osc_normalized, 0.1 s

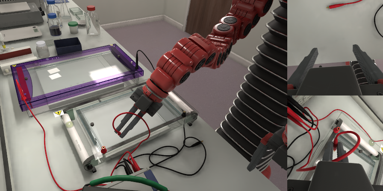R 833 32 115, 65 -4 -76, 40 -82 40, 9. L 622 350 148, 0 0 -100, 0 -100 0, 80. Camera 1010 407 589, -43 -65 -63, -86 52 5

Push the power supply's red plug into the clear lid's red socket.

[0.063, 0.010, 0.022, 0.161, -0.112, -0.081, 1.00, 0.000, 0.000, 0.000, 0.000, 0.000, 0.000, -1.00]
